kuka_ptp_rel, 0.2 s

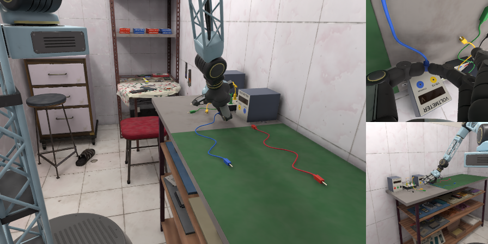R joints 67 65 36 116 142 7 95, 646 -252 895, 55 26 -80, 21 88 43, 5, tips 0 -16 157, 30 95 176, 0 11 160, -30 95 176. Torso joints 686. Camera -100 -922 1242, 58 72 -37, 78 -62 2

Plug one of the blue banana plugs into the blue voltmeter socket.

PTP_REL {A1 -3.49, A2 -0.68, A3 -2.66, A4 -1.07, A5 1.00, A6 3.72, A7 7.35}
GRIP(0.0)
